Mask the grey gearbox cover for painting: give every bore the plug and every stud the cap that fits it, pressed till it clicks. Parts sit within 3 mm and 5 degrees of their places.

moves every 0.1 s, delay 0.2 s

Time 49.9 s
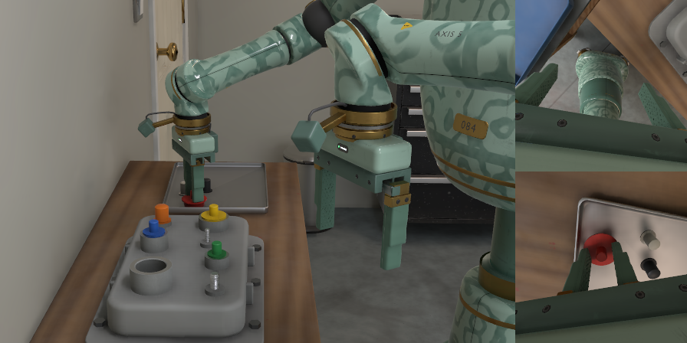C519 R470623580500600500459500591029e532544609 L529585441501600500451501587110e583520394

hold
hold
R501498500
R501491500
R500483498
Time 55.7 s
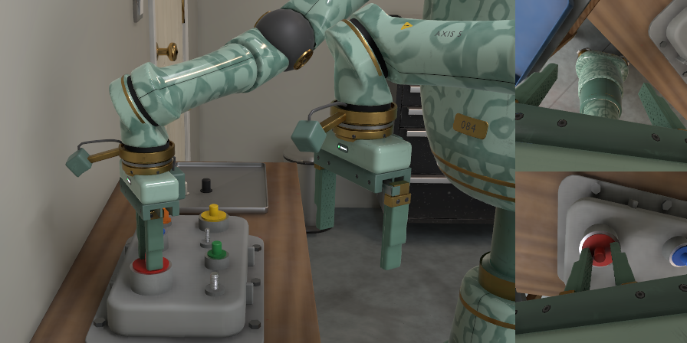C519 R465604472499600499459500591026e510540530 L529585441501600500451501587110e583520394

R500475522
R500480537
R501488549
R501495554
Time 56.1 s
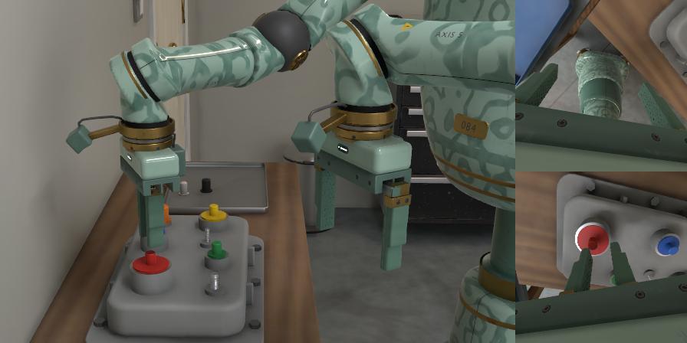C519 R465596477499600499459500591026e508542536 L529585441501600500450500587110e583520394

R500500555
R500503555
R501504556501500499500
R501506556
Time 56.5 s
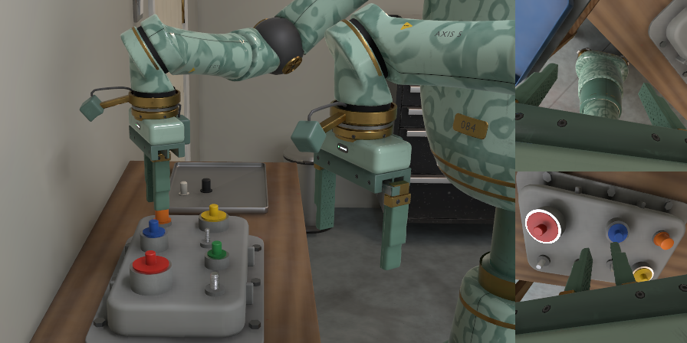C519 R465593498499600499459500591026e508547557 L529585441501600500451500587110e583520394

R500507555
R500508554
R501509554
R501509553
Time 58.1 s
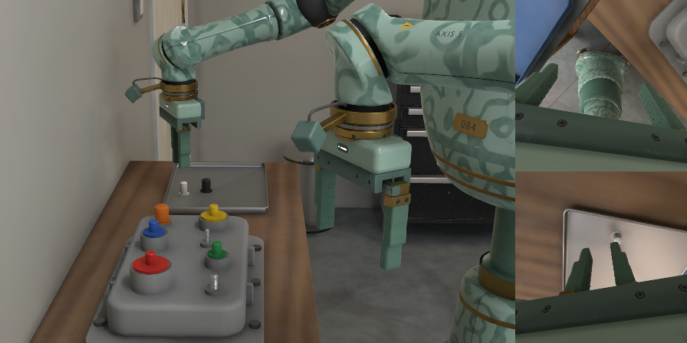C519 R463609589500600500458500591026e529535614 L529585441501600500450500587110e583520394

hold
R501500500
R501500500500500499500
hold
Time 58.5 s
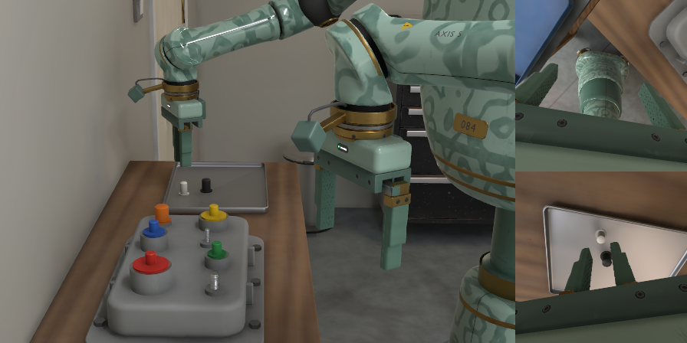C519 R463610595500600500458500591026e530535615 L529585441501600500450501587110e583520394

hold
hold
hold
R500508499
R500517499
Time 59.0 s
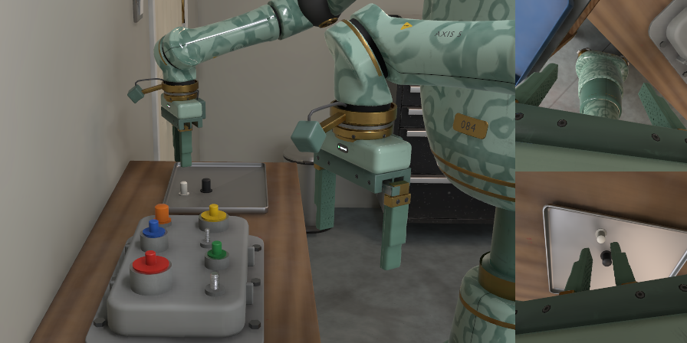C519 R463610595501600500458500591026e530535615 L529585441501600500451501587110e583520394

R500524499
R500526500
R500521500
R500513500
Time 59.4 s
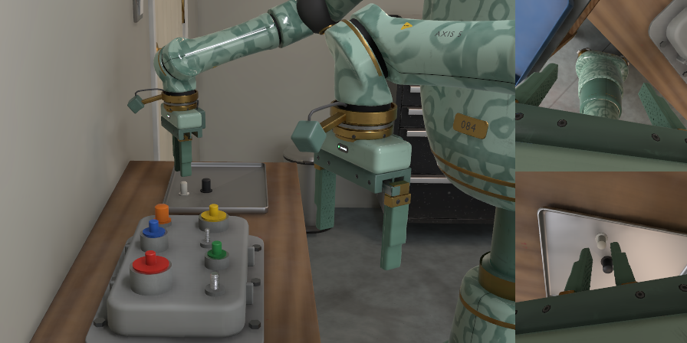C519 R463617594501600500458501591026e530539612 L529585441501600500451501587110e583520394

R500506500
hold
hold
R501499500500500501474
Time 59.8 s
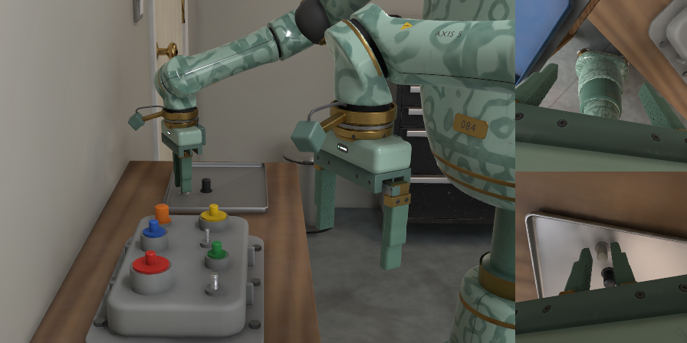C519 R463623594501600500458501591026e529543608 L529585441501600500451501587110e583520394

hold
hold
hold
R500498500
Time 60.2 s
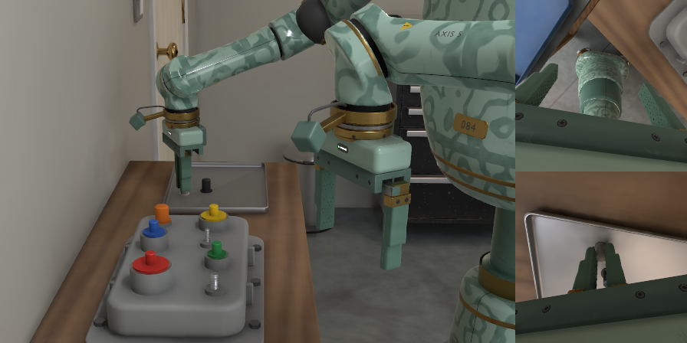C519 R463623594500600500458500591012e530542609 L529585441501600500450501587110e583520394

R500493500
R500485499
R502477491
R504472481
R506471469
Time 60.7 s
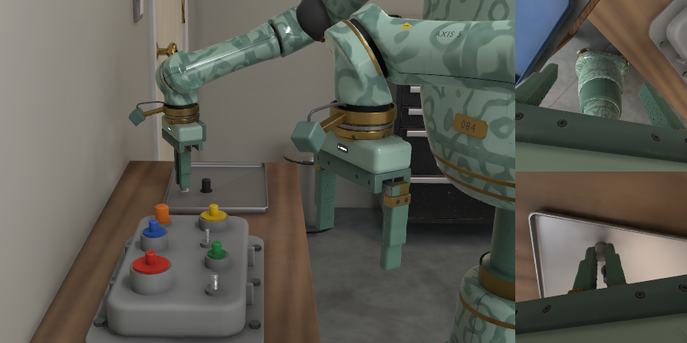C519 R463620594499600500458500591012e530541610 L529585441501600500451501587110e583520394

R508473460500500499500
R508477454
R508480452e492505490
R509483451
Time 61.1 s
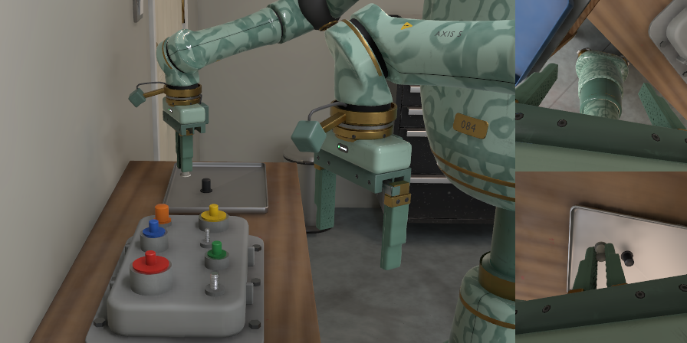C519 R466608582499600500458499591012e529536613 L529585441501600500450501587110e583520394

R510485451
R510487449
R509489449
R509491450
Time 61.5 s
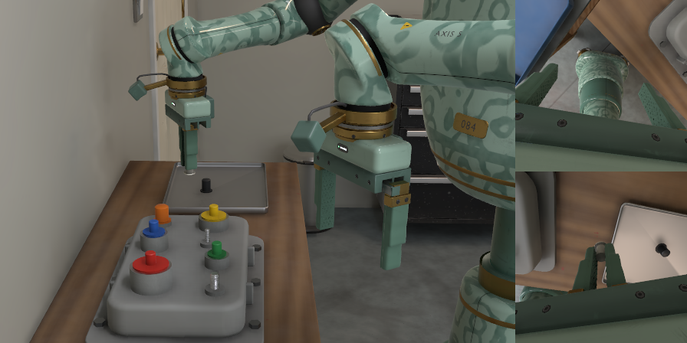C519 R470601561500600500458500591012e525539608 L529585441501600500451501587110e583520394

R510492449e487515469
R510493449e488515466
R509495450e488513465
R509497449e489511462
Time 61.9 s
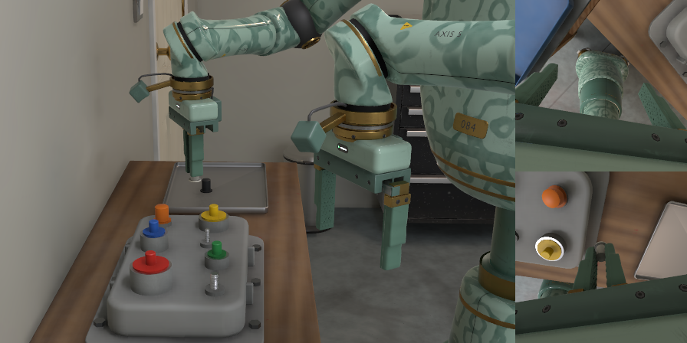C519 R474597540500600500459500591012e519544596 L529585441501600500451501587110e583520394

R510498450e490510461
R509499454e493508463
R508501460
R506500471
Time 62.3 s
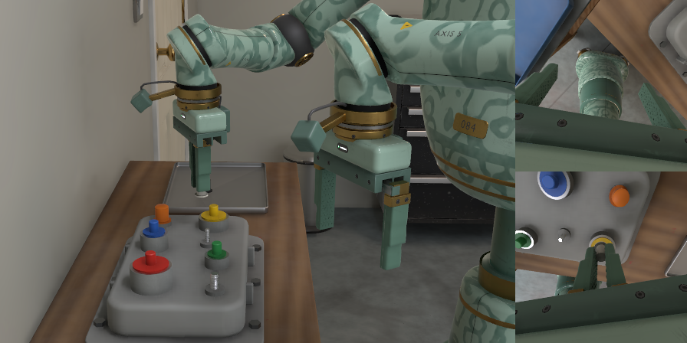C519 R479595518500600500459500591012e514549580 L529585441501600500451501587110e583520394

R504500483
R502500493
R501500498
hold
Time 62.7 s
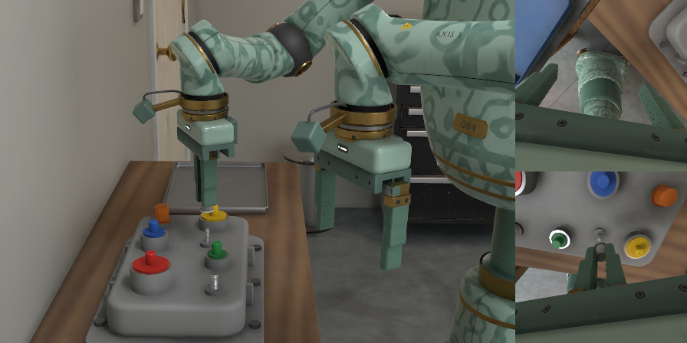C519 R481596505500600500459500591012e513551569 L529585441501600500451501587110e583520394

hold
R500508501500500501500
R500516501
R501518501
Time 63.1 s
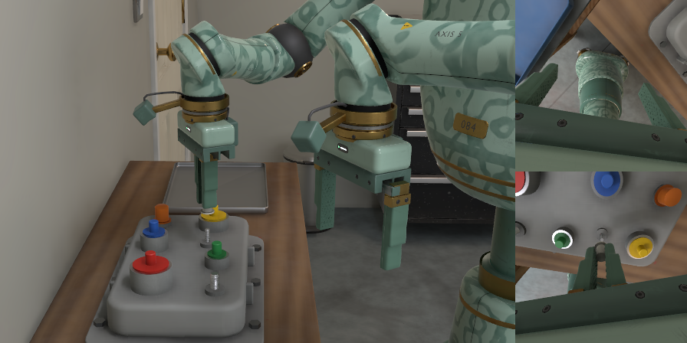C519 R481596504500600500459500591012e513551569 L529585441501600500451501587110e583520394

R500517501
R500515500
R501514500
R501513500
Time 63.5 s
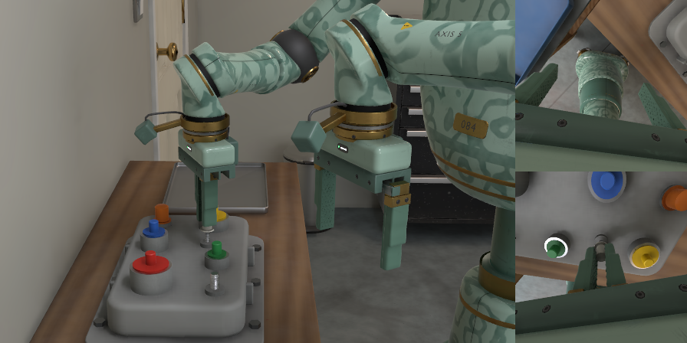C519 R481604504500600500459500591012e515553568 L529585441501600500450501587110e583520394

R501513501
R501511500
R501513501
R501514501
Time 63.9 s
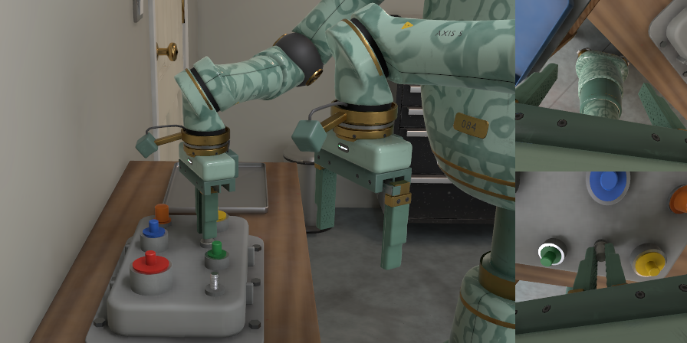C519 R481608504499600500459500591012e517554568 L529585441501600500451500587110e583520394

hold
hold
R501508501
R501502500500500499513
R501501500
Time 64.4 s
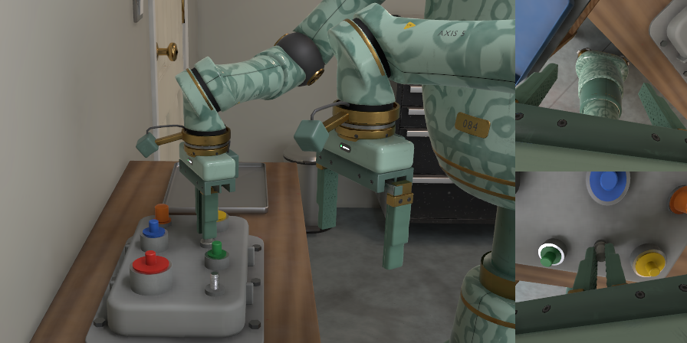C519 R481608504499600500459500591012e517554568 L530585441500600500451500587110e583520394

hold
hold
hold
hold
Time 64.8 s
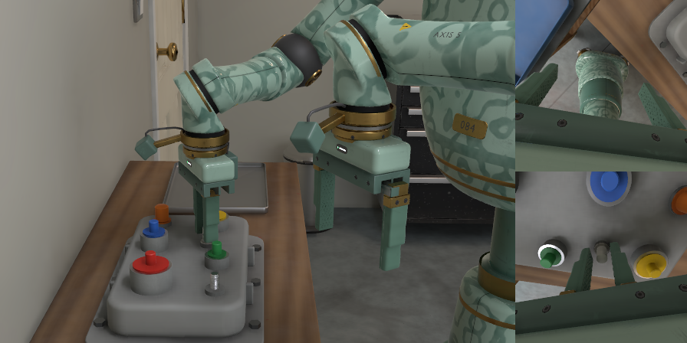C519 R481609504500600500459500591025e517555568 L529585441501600500450501587110e583520394

hold
R500491501
R500483502500500500506
R500478509e496496508
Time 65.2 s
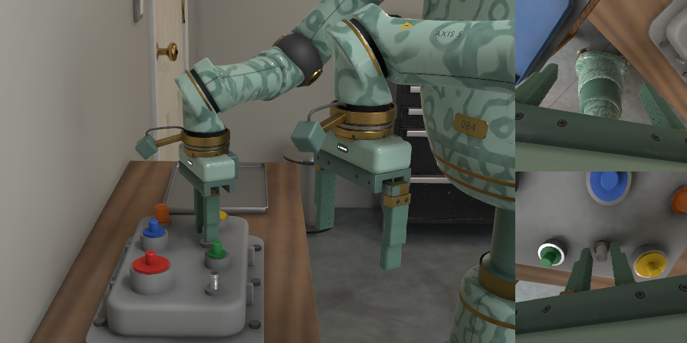C519 R481608504500600500459500591025e517555568 L529585441501600500450501587110e583520394

R499476518
R498481533
R497489546
R497497553
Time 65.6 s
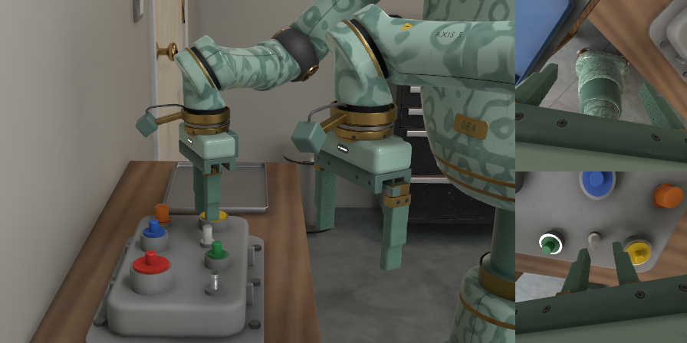C519 R481600508499600499459500591031e515552572 L529585441501600500451500587110e583520394

R497501553e513489542
R497505553e516489539
R497507552e516487537
R497508553e516484536
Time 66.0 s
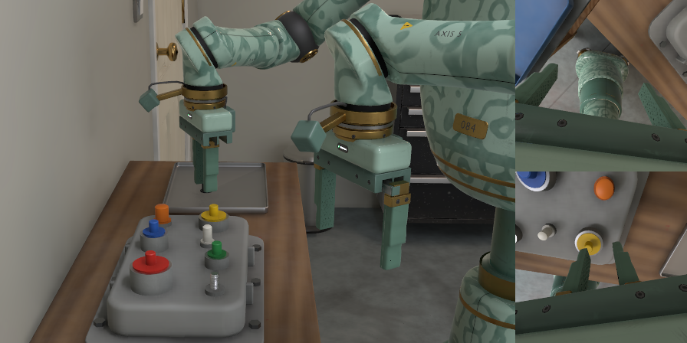C519 R479597529499600499458500591031e518547591 L529585441501600500451500587110e583520394

R497509553e516483533
R497509553e516482530
R497509552e515482526
R497510552e515482523
